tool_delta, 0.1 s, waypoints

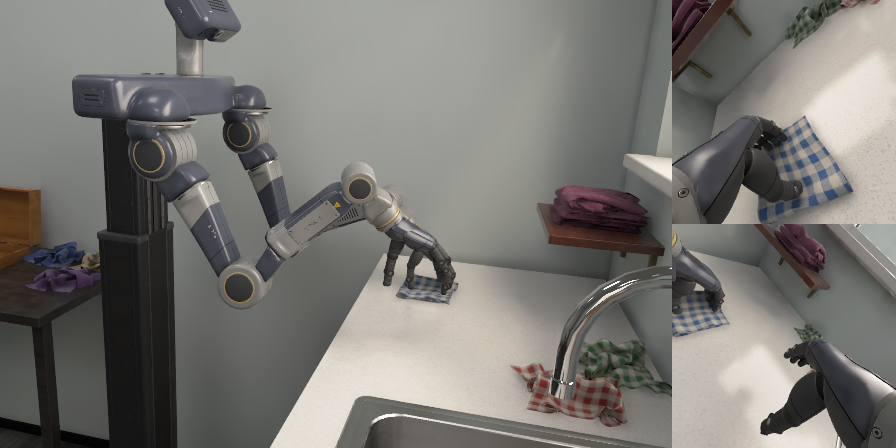R 178 403 1133, 8 100 2, 98 -9 18, 96, tips 15 -10 123, 21 104 125, 4 104 126, -12 104 121, -28 103 103. L 252 514 1386, 1 100 1, -97 1 25, 65, tips 15 -8 124, 21 -88 126, 4 -87 125, -13 -87 122, -28 -89 109. Base. Camera 1442, 1 25 97, 100 -5 0

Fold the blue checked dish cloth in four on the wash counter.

R500500500t500500500i500499501m500501499r500500500l500500500 L489509505500500500499t500500500i500501500m500501500r500500500l500500500 B500499500
